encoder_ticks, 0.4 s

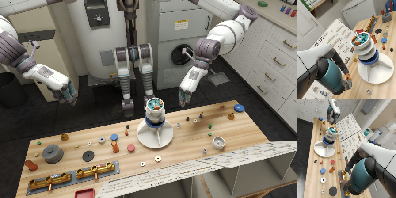R joints 55 81 -51 116 101 -56 -30, 528 -354 334, 0 1 -100, 53 85 1, 16, tips 21 33 153, 23 84 155, 9 54 92. L joints 51 59 -58 123 56 -55 17, 553 153 227, 3 -3 -100, -73 68 -4, 8, tips 21 -38 153, 24 -77 155, 9 -55 78. Torso joints 565. Camera 1079 -138 835, -68 15 -72, 23 97 -2
2673,2970,1464,3374,3201,1411,1702,16,21,33,153,23,84,155,9,54,92,2628,2720,1384,3449,2680,1419,2241,8,21,-38,153,24,-77,155,9,-55,78,565

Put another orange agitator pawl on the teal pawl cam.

2672,2970,1463,3373,3201,1412,1701,16,21,32,153,23,83,155,9,54,93,2692,2591,1394,3518,2522,1168,2550,0,22,-51,149,26,-63,151,9,-55,79,565
